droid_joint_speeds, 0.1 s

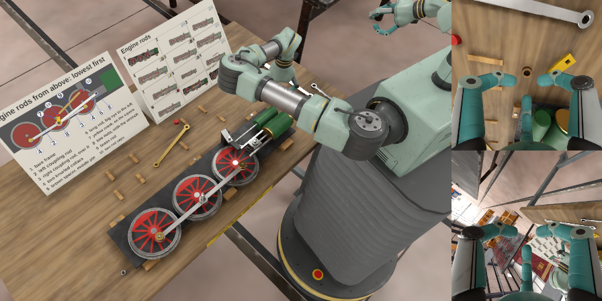R joints 61 88 -66 136 -135 45 104, 469 -313 211, 74 36 -58, -53 83 -16, 34, tips 0 -25 133, 22 13 133, -21 12 133. L joints 89 27 -104 104 -121 91 -77, 470 99 53, 0 0 -100, -61 -79 0, 37, tips 0 27 133, 23 -13 133, -23 -13 133. Torso joints 368. Base. Camera -203 748 1071, 46 -28 -84, -53 -85 0

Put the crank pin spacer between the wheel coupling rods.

[0.00, 0.00, 0.00, 0.00, 0.00, -0.01, 0.00, 0.76, 0.000, 0.000, 0.000, 0.000, 0.000, 0.000, 0.000, 0.000, 0.000, -0.02, 0.00, -0.01, -0.01, -0.02, -0.02, 0.01, 0.73, 0.000, 0.000, 0.000, 0.000, 0.000, 0.000, 0.000, 0.000, 0.000, 0.000, 0.000, 0.000, 0.00]
